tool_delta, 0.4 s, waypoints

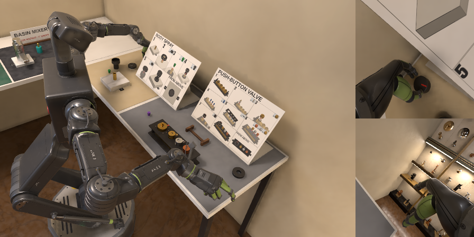R 223 909 609, 45 88 -14, 78 -47 -41, 95, tips 15 -9 124, 24 99 126, 6 103 126, -10 40 66, -21 40 59. L -116 984 1696, -1 100 0, -95 -1 -32, 41, tips 15 -19 124, 24 -75 125, 6 -75 126, -10 -40 66, -21 -39 60. Base. Camera 1037, 5 66 75, 100 -8 0

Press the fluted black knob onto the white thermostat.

R500500500500500500501t500501500i500504499m500501500r500499500l500500500 L501500511500500500509t500508500i500492500m500492500r500500500l500500500 B500500500
